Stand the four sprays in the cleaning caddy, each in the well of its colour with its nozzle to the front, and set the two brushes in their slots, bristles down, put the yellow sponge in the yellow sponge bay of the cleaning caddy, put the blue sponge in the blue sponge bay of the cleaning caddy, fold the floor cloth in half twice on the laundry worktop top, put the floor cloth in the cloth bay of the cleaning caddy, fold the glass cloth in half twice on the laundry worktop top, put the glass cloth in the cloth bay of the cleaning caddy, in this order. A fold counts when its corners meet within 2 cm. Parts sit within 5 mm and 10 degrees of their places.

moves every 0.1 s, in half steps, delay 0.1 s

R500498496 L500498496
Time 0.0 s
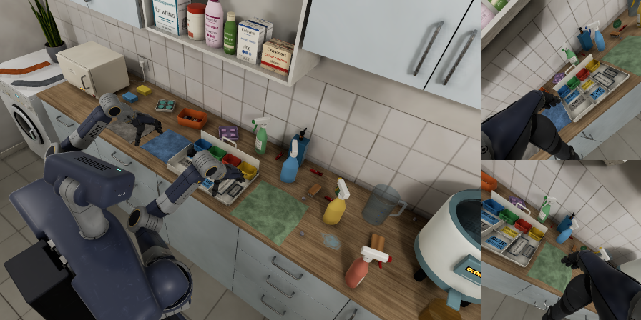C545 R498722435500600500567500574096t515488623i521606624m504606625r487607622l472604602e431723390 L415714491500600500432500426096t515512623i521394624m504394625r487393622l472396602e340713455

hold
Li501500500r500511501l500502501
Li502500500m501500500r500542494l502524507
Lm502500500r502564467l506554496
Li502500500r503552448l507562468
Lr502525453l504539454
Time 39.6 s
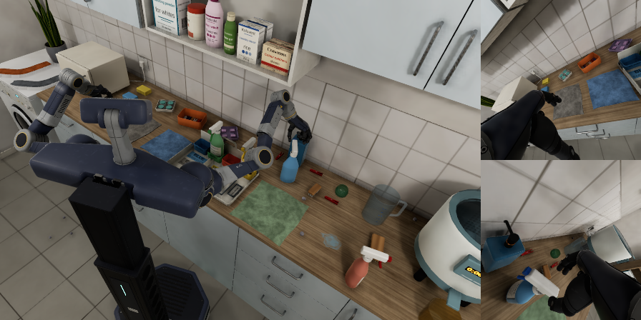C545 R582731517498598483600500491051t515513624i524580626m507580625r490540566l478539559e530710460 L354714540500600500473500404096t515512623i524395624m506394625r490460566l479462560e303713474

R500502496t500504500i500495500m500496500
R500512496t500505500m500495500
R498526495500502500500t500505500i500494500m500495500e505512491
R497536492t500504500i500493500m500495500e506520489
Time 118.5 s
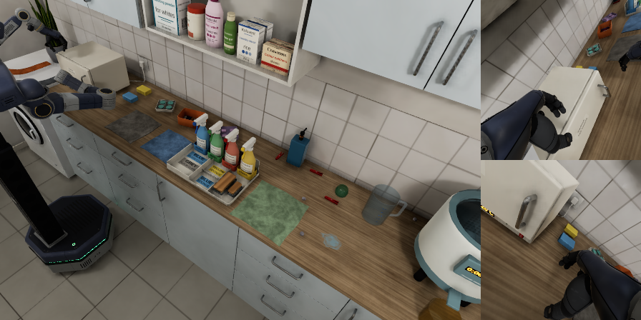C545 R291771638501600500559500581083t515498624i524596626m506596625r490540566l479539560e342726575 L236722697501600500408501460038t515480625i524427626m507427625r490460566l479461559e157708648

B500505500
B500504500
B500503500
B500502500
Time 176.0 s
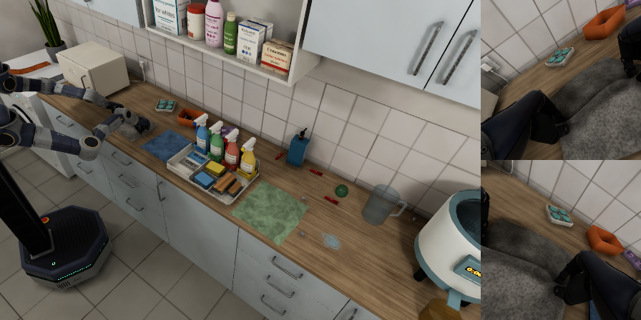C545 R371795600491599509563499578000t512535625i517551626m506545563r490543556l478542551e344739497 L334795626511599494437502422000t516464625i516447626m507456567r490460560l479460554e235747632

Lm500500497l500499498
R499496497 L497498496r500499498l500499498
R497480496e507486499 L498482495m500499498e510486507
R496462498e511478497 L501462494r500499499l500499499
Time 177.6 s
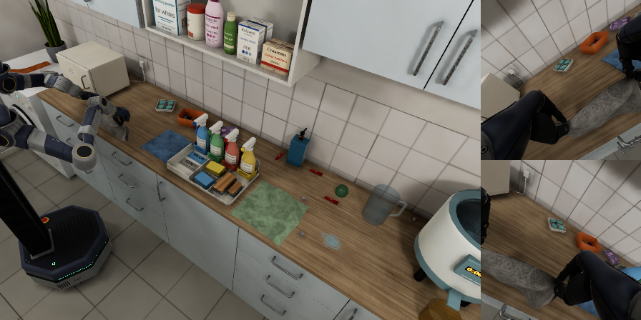C545 R353763574490599508561500580000t512535625i517551625m506545563r490543556l478542551e349730474 L315763599510599493439501420000t516464625i517447626m507455563r490457556l478458551e242738636

R448498427493498505500 L448500423495498504500e546458502
R448502427493496505500 L447502425495498506500e555446502
R448504430493496505500 L447502425493498505500e564446495
R454504437495498506500 L452502432493498505500e563450488
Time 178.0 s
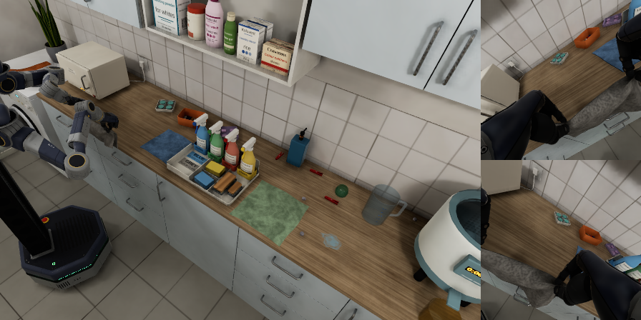C545 R342763558487599504559505581000t512535625i517551625m506545563r490543556l478542551e347731461 L303763582508599489441496420000t516464625i517447626m507455563r490457556l478458551e252731635

R462502451495498504500 L463502449495498504500e552464482
R476500469 L476502467e534480486
R489500487497500501500 L488500485e515494492
R496508498 L495506497496500503500e498494499
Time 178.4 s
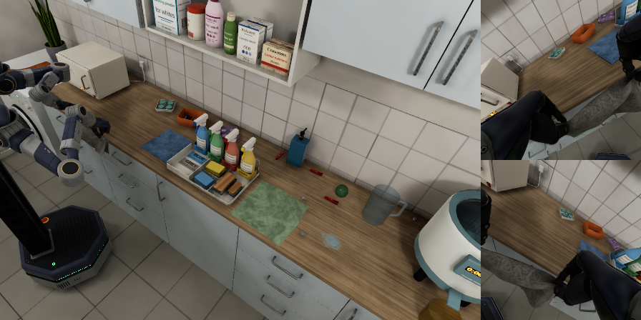C545 R335763549485599501558508581000t512535625i517551625m506545563r490543556l478542551e343733453 L297763572506599487442493419000t516464625i517447626m507455563r490457556l478458551e264723632

R496522503496500503500 L497522501495500504500e490484511
R497538501495500504500 L499538502495500504500e488474514
R499552502494500503500 L500550500494500503500e486474513
R499560502493500505500 L500558500493500505500e482492513
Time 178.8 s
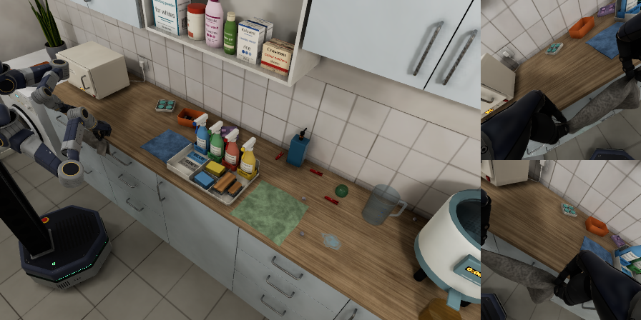C545 R335770549483599498558512580000t512535625i517550625m506545563r490543556l478542551e342735453 L297769573503599484442489419000t516464625i517447626m507455563r490457556l478458551e263720633

R499560502493500505500 L499560502493500505500e477516509
R501560503494500503500 L500560504493500505500e475522509
R504560509494500503500 L504558509494500503500e474516511
R512552520494500503500 L512550520494500503500e461522514
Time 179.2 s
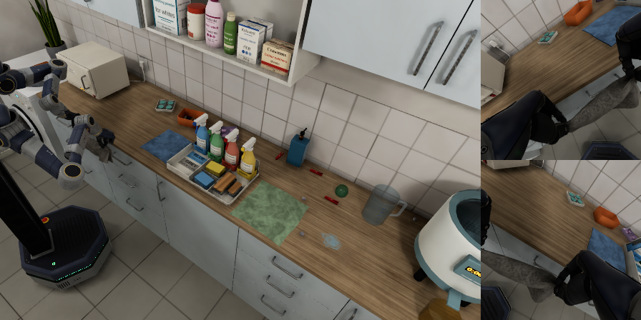C545 R335783549479598493558518580000t512535625i517550625m506545563r490543556l478542551e341739454 L297783573499598479443482420000t516464625i517447626m507455563r490457556l478458551e259722635

R523536534494500503500 L523536534494500503500e453516516
R529524544496500503500 L530522545495500502500
R533514549497500501500 L534512552497500501500
R534508552499500502500 L536508553497500501500
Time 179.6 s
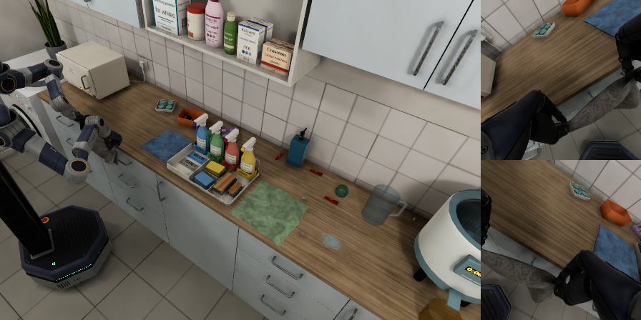C545 R341791557476596489557523579000t512535625i517550625m506545563r490543556l478542551e342741462 L303791581497597475443477421000t516464625i517447626m507455563r490457556l478458551e250724638

R538504553499500502500 L536504553497500501500e476484512
R539504554497500501500 L537502555497500501500e485480508
R539502554 L538502556
R538500556500500500500 L540500557497500501500
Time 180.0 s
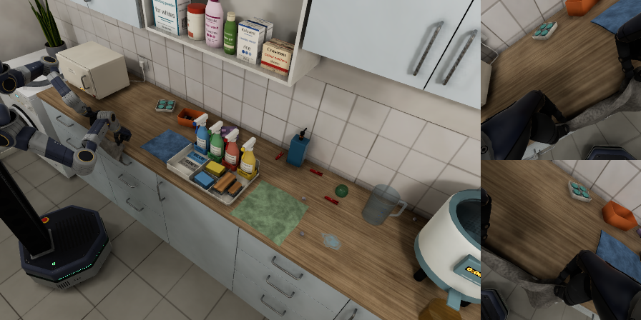C545 R350792570475596486556526579000t512535625i517550625m506545563r490543556l478542551e346739475 L311792593495596473443475421000t516464625i517447626m507455563r490457556l478458551e245721641

R539500554499500502500 L538500556
R538502553497502501500e504480565 L537500555499500502500e499490502
R538500552e502478564 L536500553499500502500e504490500
R537498551500500500500e495480565 L536498553497500501500e505494503
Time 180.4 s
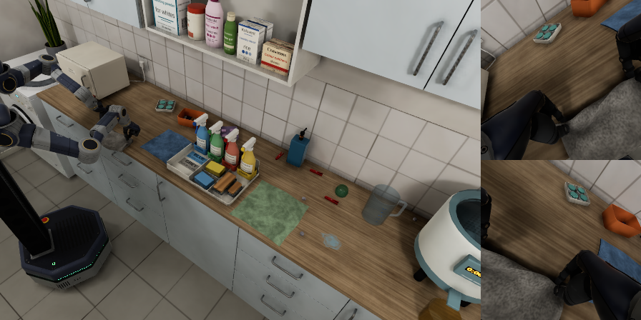C545 R359793582474595485556528578000t512535625i517550625m506545563r490543556l478542551e347736489 L320792606494596471444473422000t516464625i517447626m507455563r490457556l478458551e243719642

R536498548499500502500 L535498550497500501500e508500497
R533500544497500501500 L530498545497500501500e511500497
R528500537 L523500537e510496498
R517500524 L516498526e508502497
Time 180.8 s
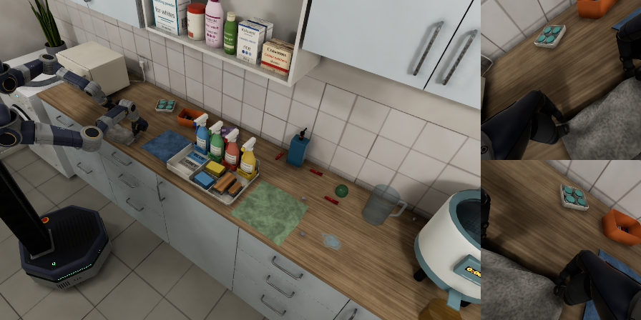C545 R367793593472594483555531577000t512535625i517550625m506545563r490543556l478542551e346731503 L328792617493595469444470423000t516464625i517447626m507455563r490457556l478458551e245718642

R507498508 L506498510e505502498
hold
hold
hold
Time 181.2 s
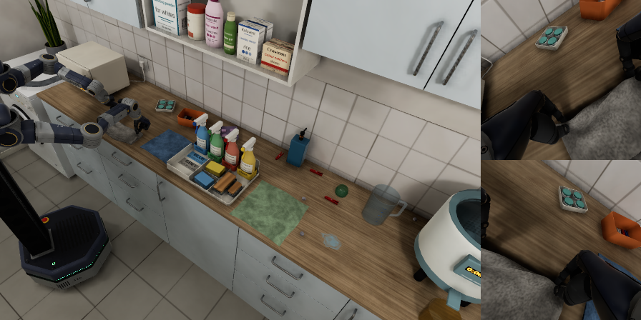C545 R368793595473595483556530578000t512535625i517550625m506545563r490543556l478542551e344730508 L329792619493595469444471423000t516464625i517447626m507455563r490457556l478458551e245718642

hold
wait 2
R500498496
hold
hold
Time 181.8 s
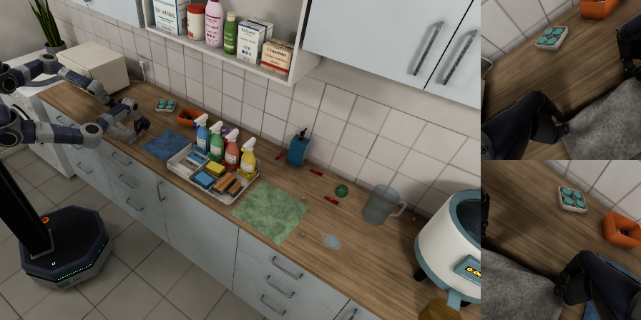C545 R368793595473595483556530577000t512535625i517550625m506545563r490543556l478542551e344730508 L329792619493595469444471423000t516464625i517447626m507455563r490457556l478458551e245718642

R499500497
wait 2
R500498500i502485494 L500498500
Rt504509497i501494497m500500502r500499502l500499501 L502498501t500491497i501507497m500500502r500500502l501501501
R502498501t502494499i497512501m500500506r500499504l501499504 L502498501t499507499i499487501m500501507r500502506l501502505
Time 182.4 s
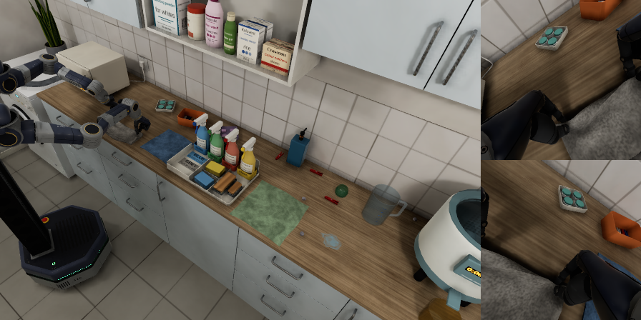C545 R369793595473595483556530577000t513535625i519550625m506545563r490543556l478542551e344730508 L329792619493595469444471422000t516464625i517447626m507455563r490457556l478458551e245718642

R501498503t501482500i492526501m500497508r500496507l501498507 L502498501t499519500i498477500m500500508r500502505
R501498503t502479500i495527500m500498508r500498505l500499504 L501498503t499522500i499478500m500501508r500502507
R499496502i497520499m500500502 L502496501i499483499m500500505l500500502
R499480497t500493500i499508499m500500502r500500502l500500502 L500482500t500507500i500493499r500500504l500500502
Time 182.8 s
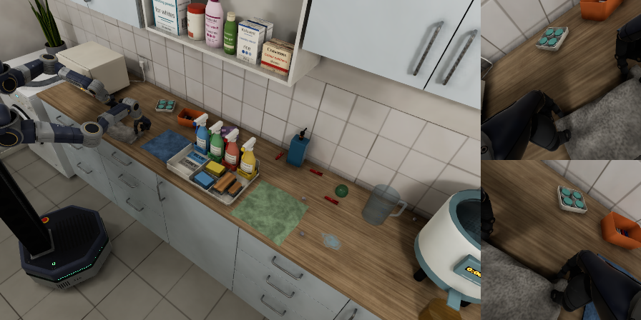C545 R369793596473595483556530577020t515521625i516571626m506542571r490540562l479540557e344730509 L330792620493595469444471423021t515478625i515428626m507456571r490459562l479460556e246718642

R497466494500504500500t500499500m500501502r500500502 L502466501500504500500t500501500m500500502r500500502
R486466479500520500500r500500502 L505466507500520500500l500500502
R476474465502536501500r500500502 L511474510500536500500
R465484459506544501500r500500502l501500501 L520484506501542494500
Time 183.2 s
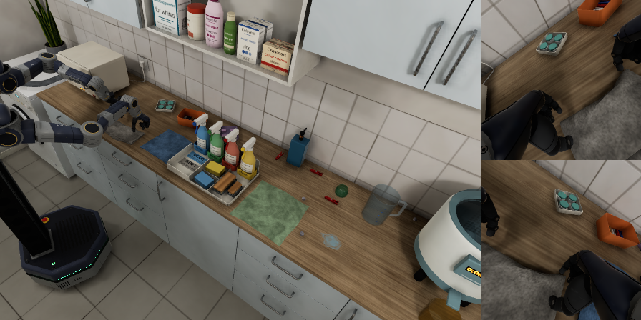C545 R368788595472595485561530574030t515515624i515579625m506543574r490540564l478540559e346728506 L331787621491595470439471427031t515485625i515422625m507456574r490460566l478460558e245716642

R457490466512546499500e510514442 L526490498499542488500l501501501e496506500
R452494471513546500500l500499501e505516451 L526496493497542485500e496512498
R452496475514546498500e499520463 L525496491495542484500e496520498
R451498481514546498500e494524477 L523498487494542486500e500526496
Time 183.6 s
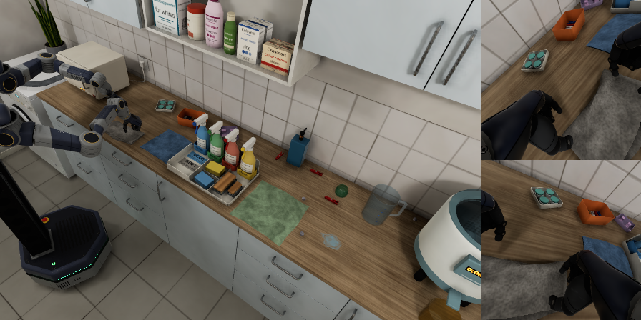C545 R360785588470595503582525551030t515515624i515579625m506544574r490540566l479539560e348732493 L336785622488595472417475450031t515485625i515421625m507456575r490460566l479461560e244716642

R451498486513546496500 L523498483494542486500
R455500488512546495500 L520500479491542486500
R455500492513546493500 L517500477491542486500
R456500497514546491500e483524527 L516502474490542488500
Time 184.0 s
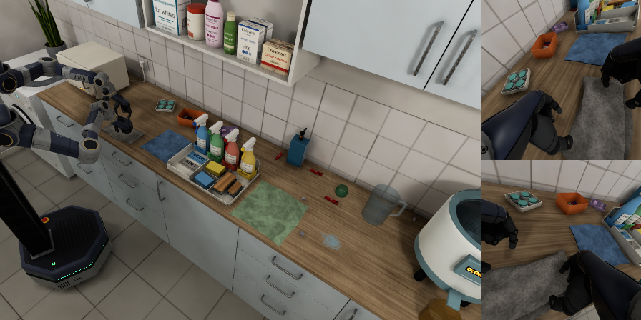C545 R350785585478595522596518522030t515516624i515579625m506544574r490540566l478539560e346737490 L341784618489595470403483481031t515485625i515421625m507456575r490460566l479461560e244723641

R459502501512546490500e482520538 L514504473489542490500
R464504504510546489500e479518550 L510506472489542490500
R468506506508546489500e474518559 L509506471489542492500
R469506508508546489500e469516563 L505506469488542494500
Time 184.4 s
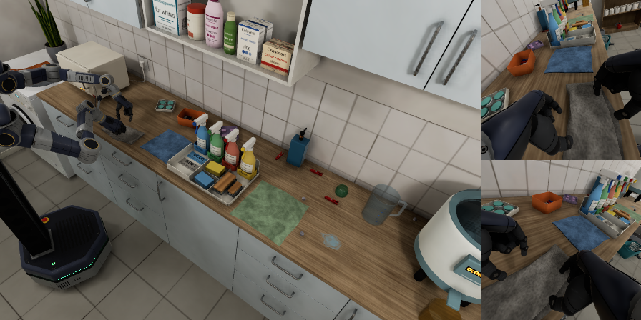C545 R342785586495593536599510488030t515516624i515579625m506544574r490540566l478539560e342742497 L345785613487593467401491513030t515485625i515421625m507456575r490460566l479461560e248730637

R472504510508546489500e464514565 L502506470486542493500
R478504511506538488500e465508558 L499504472485536494500
R485504510505528487500 L495502475487526495500
R493500505503516490500 L495502484
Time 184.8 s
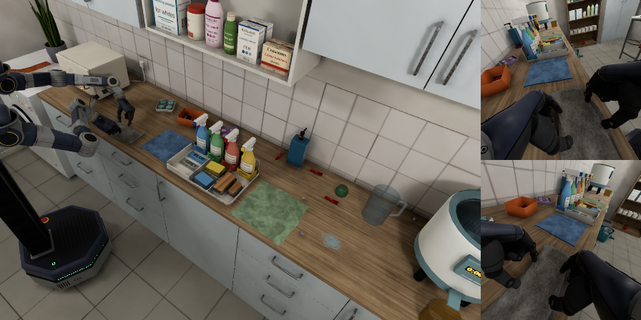C545 R337787589516590539590502457030t515516624i515579625m506544574r490540566l478539560e335746510 L345787607480590462410498543030t515485625i515421625m507456575r490460566l479461560e256734632

L497500494498504499500
hold
hold
hold
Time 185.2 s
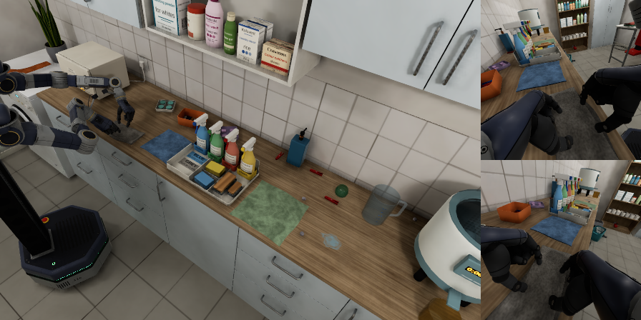C545 R336787590523589539587499451030t515516624i515579625m506544574r490540566l478539560e333746514 L345787605479589460413501549030t515485625i515421625m507456575r490460566l479461560e258735631

R503510499499502502500 L505508503503500499500
R505520498496502503500 L511516506504502500500
R506524497496502503500 L512522504504502500500
R505524496 L512522504504502497500
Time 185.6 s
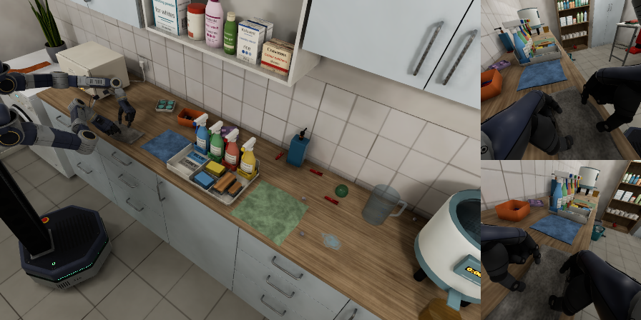C545 R337789590523590538586499450030t515516624i515579625m506544574r490540566l478539560e332746514 L346789606478590461413500549030t515485625i515421625m507456575r490460566l479461560e260735630

R502520496499500502500 L506520501504500497500
R501516498 L500516500
R499514497 L496514498
R499512497 L497514496
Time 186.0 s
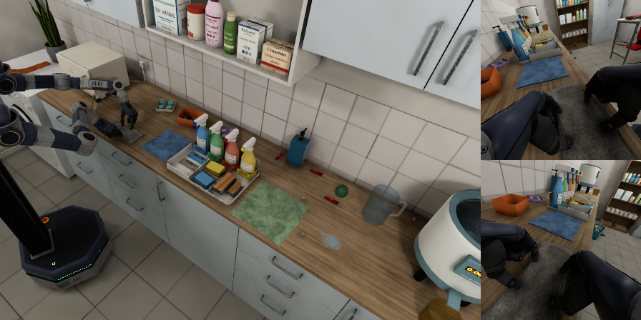C545 R338794590522591537586500449030t515516624i515579625m506544574r490540566l478539560e331748513 L348794607479591463413500550030t515485625i515422625m507456575r490460566l479461560e262736628

R499508497
Rt500499500 L499506497
hold
hold
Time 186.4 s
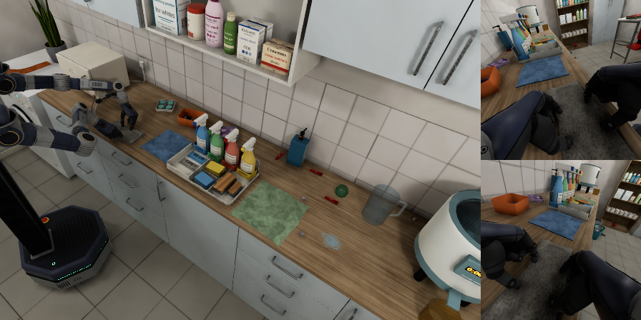C545 R338795590522590537586500449030t516516624i515579625m506544574r490540566l478539560e331749513 L348795607480591463413501549029t515484625i515423625m507456575r490460566l479461560e262737627

Rt499504500i499496500 Lt500496499i500503500
Rt499505500i499495500 Lt500495500i500504500
hold
Rt499504500i500495500 Lt499496500i499504500
Rt499504500i500495500 Lt499495500i499504500
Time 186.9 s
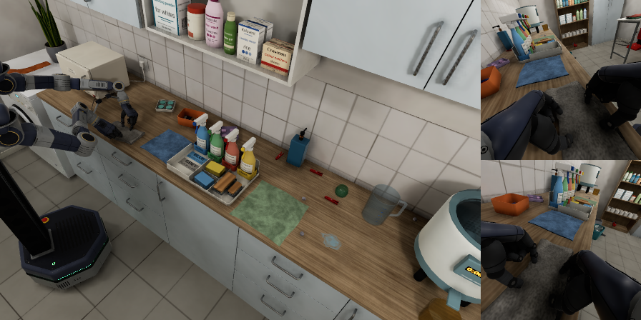C545 R338795590522590537586500449026t516518624i515576625m506544574r490540566l478539560e331749513 L348795607480591463413501550026t516482625i515425625m507456575r490460566l479461560e262737627

Rt499504500i500495500
Rt499504500i500495500 Lt499495500i500505500
Rt499505500i500494500 Lt499494500i500505500
Ri500494500 Li500506500
Rt499505500i500493500 Lt499494500i500506500
Rt499506500i500493500 Lt499493499i500507499
Ri500492499 Lt499492499i500502499
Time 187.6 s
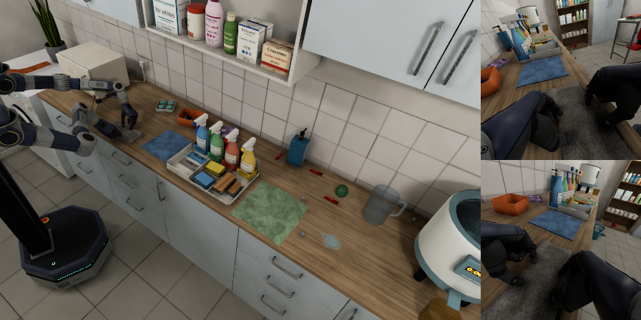C545 R338795589522590537586500449021t516522625i515572626m506544574r490540566l478539560e331749513 L348795607480591463413501550021t516479625i515427626m507456575r490460566l479461560e262737627

Rt499506499i500496499 Lt499495499i500505499
Rt498507499 Lt500491498i501509498m500500498r500500499l500500499
Lt500487497i501514497m500500497r500500497l500500497
Lt500486497i501515497m500500497l501500497
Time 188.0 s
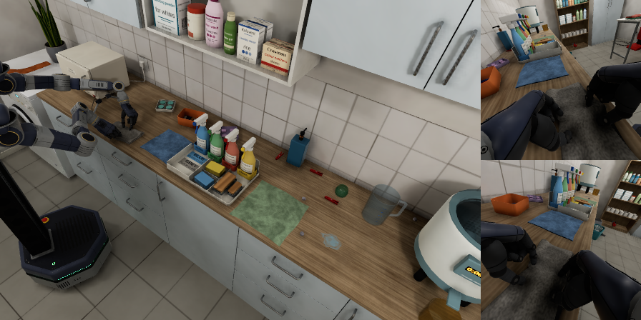C545 R338795590522590537586500449016t517525625i515569626m506544574r490540566l478539560e331749513 L348795607480591463413501550018t516476625i515429625m507456574r490460566l479461560e262737627

Rt498505500 Li501510498m500500497r500500497
Lt500492498i501508498m500500497r500500497l501499497
Rt498505500 Lt500493498i501507498m500500497
Rt498506500 Li501507498m500500497r500500497
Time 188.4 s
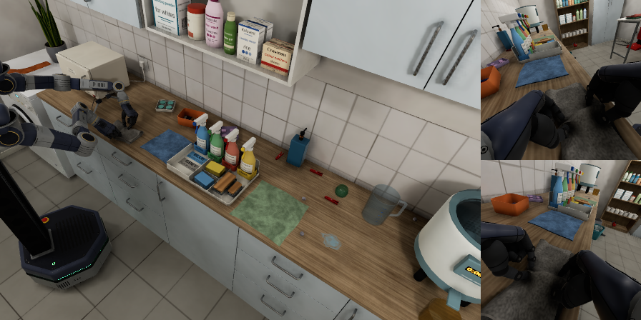C545 R338795590522590537586500449011t517530625i515569626m506544574r490540566l478539560e331749513 L348795607480591463413501550001t516465623i516440623m507456570r490460562l479461556e263737627

Rt498506500 Lt500494499m500500497r500499497l500500498
Rt498507499 Lm500500497l500500498
Rt498508499i500499500 Li500506499m500500497r500499497l500500498
Rt498508499 Lt499495498m500500497l500499498
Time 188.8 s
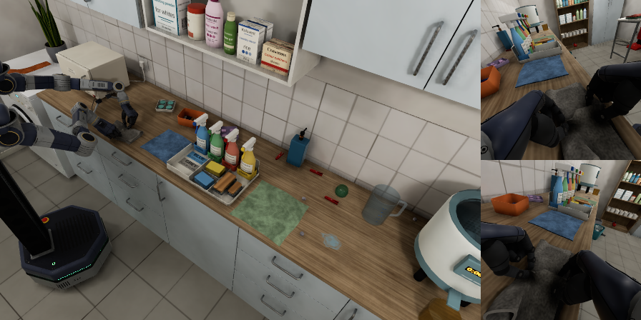C545 R338795590522590537586500449008t517533626i515569626m506544574r490540566l478539560e331749513 L348795607480591463413501550000t517462622i517443623m507456566r490460559l479460553e262737627

Rt498507499 Lt500494498i501507498m500499498r500499498
Rt498507499 Lt500493498i501507498
Ri500496499 Li501507498m500499499r500499499l500499499
Rt498510497i500491498m500500499r500500499l501501499 Lr499498499
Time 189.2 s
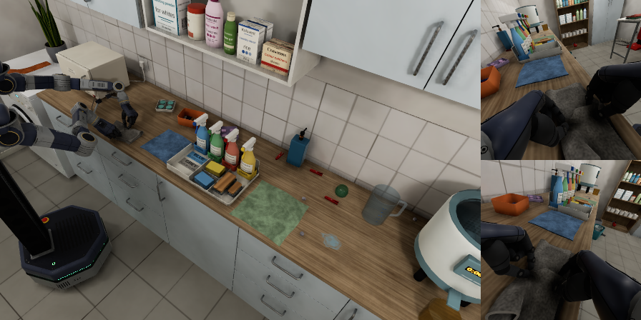C545 R338795590522590537586500449003t517538626i516569626m506544574r490540566l478539560e331749513 L348795606480591463413501550000t517461622i516443624m507455563r490459557l478459551e262737627

Rt499515495i501487497m500500497r500500497l501500497 Li501508498
Rt499516494i501486496
Rm500500497r500500497l501500497
Ri501490497m500500497r500500497l501500497 Lt500492497
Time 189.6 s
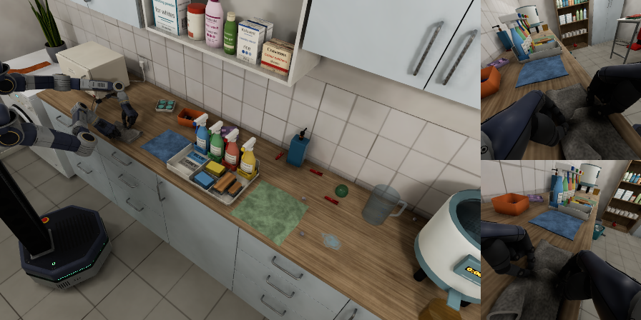C545 R338795590522590537586500450000t517543624i516563624m506544571r490540563l479539557e331749513 L348795606480591463413501550000t517462623i516444624m507455563r490457556l478458551e263737627

Rm500500497r500500497 Li502508497
Rm500500497r500500497l500500498
Rm500500497r500500497l500500498 Li501508497
Rm500500497l500500498
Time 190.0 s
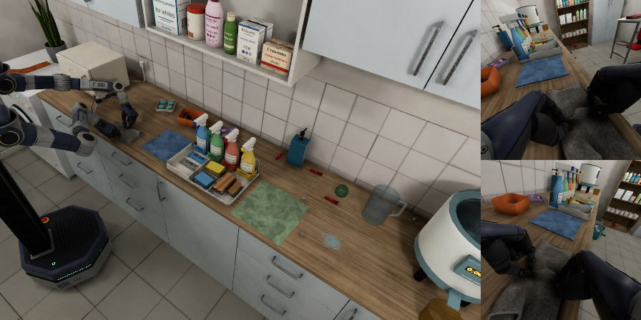C545 R338795590522590537586500450000t517544624i516563624m507544568r491540560l479539554e331749513 L348795607480591463413501550000t517462623i517444624m507455563r490457556l478458551e262737627

Rm500500497r500501498l500501498
R499502497m500500497 L497500501
R501488498m500501498r499501499l500501499 L496486498
R500470500r499501499l500501499e509482509 L495470497
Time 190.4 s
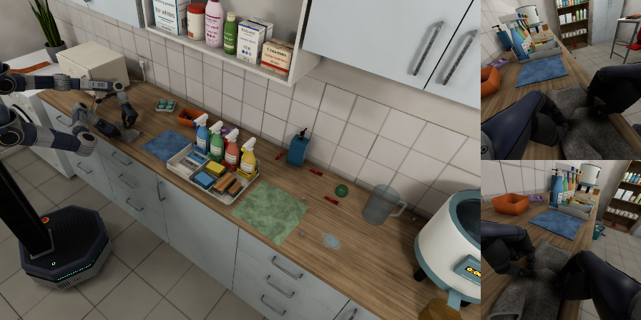C545 R338795590522590537586500450000t517544624i515563624m507544564r491541558l479540552e331749513 L348795606479591463413501550000t517461623i516444624m507455563r490457556l478458551e262737627

R500452500m500501499 L495452497e493476517
R496442498500498500500r500501499l500501499 L492442494500498500500
R493438487500490500500r500501499 L486436488500490500500
R492438476500480500500 L478438482500480500500
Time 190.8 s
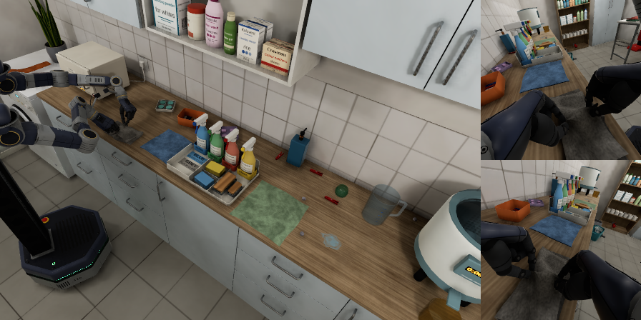C545 R338786590521591537587500450000t517545624i515562624m507545563r490541557l478541551e333745515 L347786606480591463413500549000t516461622i516444624m507455563r490457556l478458551e260733631

R493448467500470500500r500502499e534482457 L472446476500470500500
R493458462500466500500e538482445 L468458470500466500500e435486529
R492466460500464500500 L466464466500464500500
R494468461500462500500 L464466465500462500500t501493498
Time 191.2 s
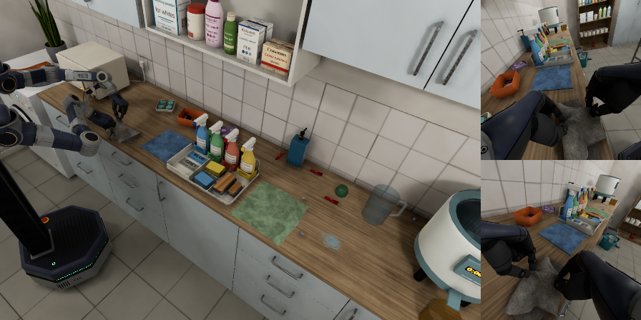C545 R335773583512591541596500472000t517545624i515562624m507545563r490543556l478541551e340741506 L341774601489591460404500527000t515461622i516444624m507455563r490457556l478458551e246730638

R495468461500462500500 L464466465498462499500
R494470463500464500500e525482430 L465468464497464501500
R492474464500464500500e522480428 L466474462499464502500
R493478465499462502500 L466480462499462502500
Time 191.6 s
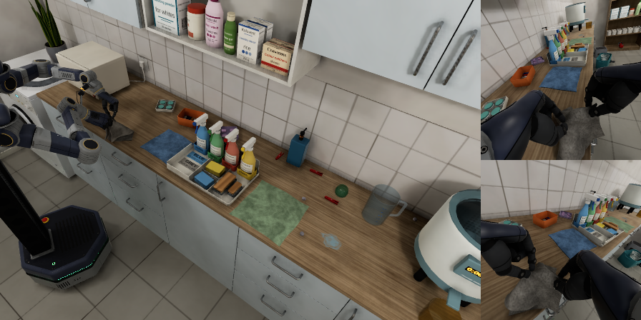C545 R334767575500591542600499500000t517545624i516562624m507545563r490543556l478541551e346738491 L333767594501591458400500499000t515461622i516445624m507455563r490457556l478458551e234725642

R494484468498462504500 L466484462498462504500t502493498
R493488469500464504500 L466490462497464505500
R493492469499464506500e499488425 L466494462495464504500e504500497
R492496471497464505500e496484430 L468498463495462504500i501508498
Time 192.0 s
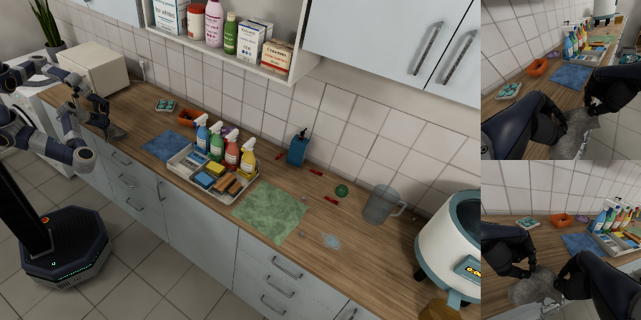C545 R332764568486591540596502528000t518545624i516562624m507545563r490543556l478541551e347736474 L326764586510591459404498471000t514460623i516445624m507455563r490457556l478458551e230721644

R492500473497464505500e491486435 L468500461497462505500
R491500475497462505500e489486438 L468500461496462507500t502493498
R492500476497462505500e489484447 L469500459496464507500t502492498i502508497
R492500476497464505500e490484454 L469502459497464505500t501492498
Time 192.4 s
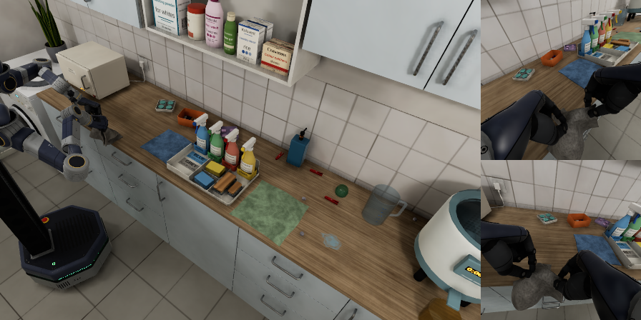C545 R330764563474591533586506551000t518545624i516562624m507545563r490543556l478541551e346732460 L320764579518590460415494448000t515460622i517447624m507455563r490457556l478458551e235724643

R491500477497464505500e491486457 L468502458497462505500t501493498
R489500478497464505500e492486469 L469500459496464507500t500502502i499497502m499501512r501503510l501503509
R490500481497468505500e494488477 L474500464497468505500t500500502i499499502
R492500485498474504500e497492485 L477502470498474504500i499500501r500502509
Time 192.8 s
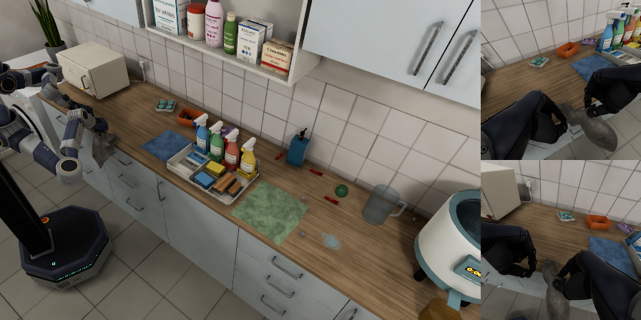C545 R327764557462590520566511574000t518545624i516562624m507545563r490543556l478541551e344729451 L314764569526590464435489425000t515459624i517446625m506457568r490459560l479461555e249729638

R495500493499484502500e498496495 L487502482500486504500i500504500
R496500498e500498500 Lt501494498i501506498m500500499r500499500
R496502500499500502500 L497502501500500500500t501489496i502511496m500500497r500500497l500499498
Lt501487495i502512495l501500497
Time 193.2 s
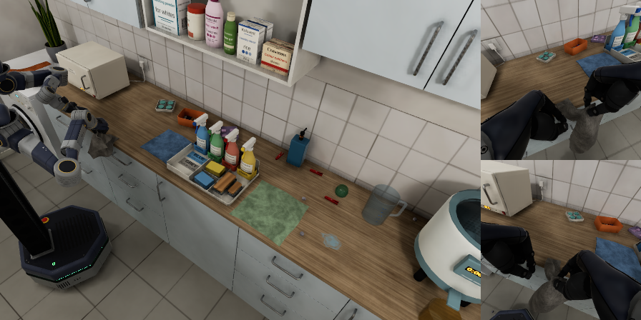C545 R327764555459590516558513580000t518545624i516562624m507545563r490543556l478541551e343728449 L312764566527590467442487419000t515459625i517447626m506456574r490460566l479461559e258731633

Lt500495499i500505499m500500497r500500497l501500497
Lt500496499i500504499m500500497r500500497l501500498
Lm500500497l500499498
R498498499 Lm500500497r500499498
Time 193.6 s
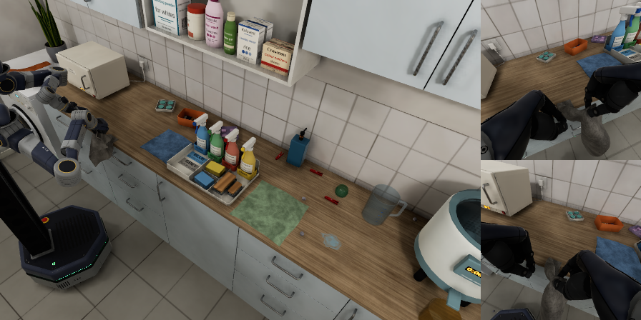C545 R326764555458589516558513580000t518545624i516562624m507545563r490543556l478541551e343728449 L312764566528590467442488419000t514459625i516448626m506456570r490460562l479461556e258731633

R496496500 L496498500t501498499i501501500m501500500r500499500l500499500
R496508500498500499500 L495510502497500501500t501498499i500499500m500500503r500500502l500500502
R497526501495500502500 L497526501494500503500m500500504r500500503l500501503
R499544502493500505500 L499544502490500506500t501494498i501504499m500500502l500501502
